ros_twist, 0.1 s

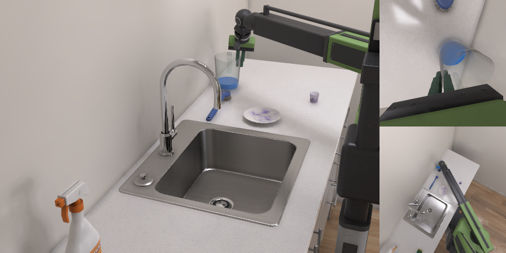R 624 768 1022, 38 17 -91, -27 96 7, 7. Camera -1402 166 1782, 82 35 -46, 38 -93 -2

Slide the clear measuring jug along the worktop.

twist: {linear: {x: -0.036, y: -0.061, z: -0.002}, angular: {x: 0.02, y: 0.00, z: -0.26}}
gripper: {position: 0.000}
